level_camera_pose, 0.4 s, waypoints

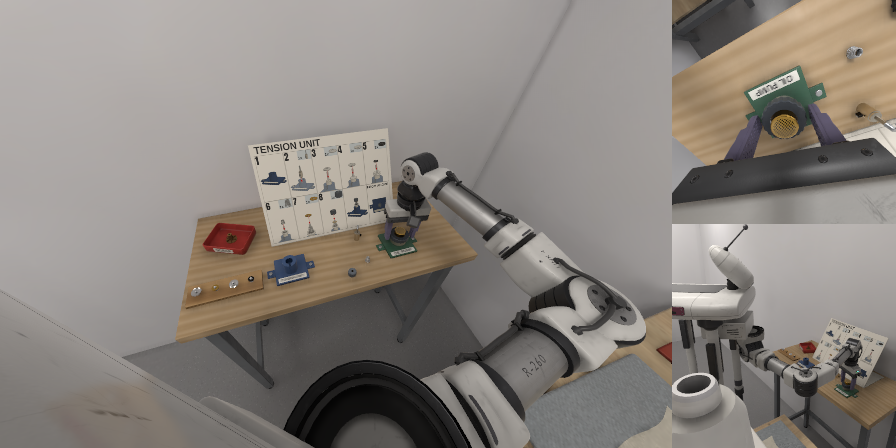R 193 503 457, 0 100 0, -100 0 -10, 66. Base. Head 21 45. Camera 550, 0 71 70, 100 0 0
R548626364500600500400500490066 B500500500 E500500

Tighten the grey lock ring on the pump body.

R548626364500600500400500490026
